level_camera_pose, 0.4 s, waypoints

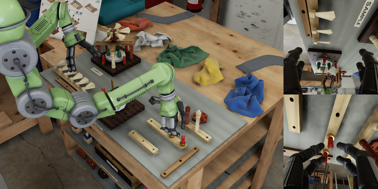R 111 944 913, 22 97 -13, 51 0 86, 27, tips 18 -21 146, 18 22 147, -18 21 147, -18 -22 146. L -287 877 1289, 37 87 -33, 67 0 74, 126, tips 18 74 147, 18 -74 147, -18 -74 147, -18 74 147. Base. Camera 1885, -2 64 77, 100 2 0
R528736478522597487551500586027t500500500i500500500m500500500r500500500 L428719572537587467567500574126t500500500i500500500m500500500r500500500 B500500500

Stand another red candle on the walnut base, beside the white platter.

R528739478523597487551500586027
